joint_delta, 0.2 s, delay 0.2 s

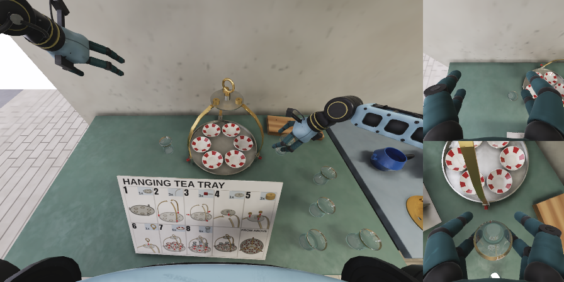R joints 101 69 -116 102 105 -52 54, 501 -274 156, 21 36 -91, 87 -49 1, 68, tips 19 -42 131, 19 42 131, -19 26 133, -19 -27 133. L joints 125 67 -105 103 -96 70 -53, 581 328 409, 64 -1 -77, -1 -100 1, 108, tips 18 62 131, 19 -62 131, -19 -59 131, -19 59 131. Torso joints 684. Base. Head 0 52. Camera 128 0 637, 61 0 -79, 0 -100 0

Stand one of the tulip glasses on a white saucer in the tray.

R504507500509495499504501t500500500i500500500m500489498r500511498 L504506501508499504502501i500500500m500500500r500500500 B585496503
